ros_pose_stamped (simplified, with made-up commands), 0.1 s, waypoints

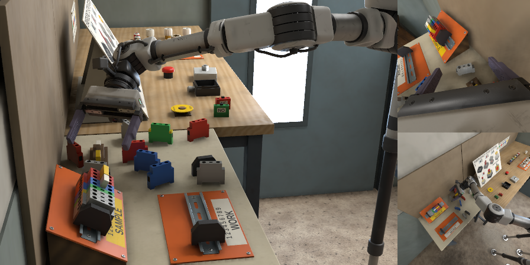R 922 248 84, 29 79 -54, 94 -35 0, 110. Base. Camera 811 1336 539, -8 -92 -38, -100 8 1
pose: {position: {x: 0.9218, y: 0.2480, z: 0.0840}, orientation: {x: -0.720, y: -0.500, z: -0.394, w: 0.275}}
gripper: {position: 0.1100}
base: {forward: 0.0000, left: 0.0000, turn_left: 0.000}

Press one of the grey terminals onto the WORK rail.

pose: {position: {x: 0.9222, y: 0.2519, z: 0.0820}, orientation: {x: -0.722, y: -0.499, z: -0.392, w: 0.276}}
gripper: {position: 0.0700}
base: {forward: 0.0002, left: 0.0002, turn_left: 0.000}
